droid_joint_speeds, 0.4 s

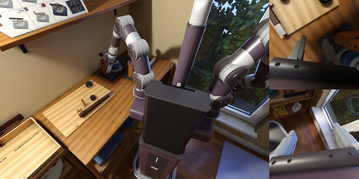R joints 58 -4 21 139 65 49 -2, 298 -279 252, 56 38 -73, 80 -46 38, 94. L joints 52 22 26 95 -37 35 -76, 258 566 172, -20 31 -93, 82 57 1, 42. Torso joints 726. Base. Camera -496 14 848, 65 27 -71, 37 -93 -2

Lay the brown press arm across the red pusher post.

[0.00, 0.00, 0.00, 0.00, 0.00, 0.00, 0.00, 0.00, 0.35, -0.17, 0.39, 0.23, -0.40, -0.24, 0.79, 0.55, 0.000, 0.000, 0.000, 0.000]
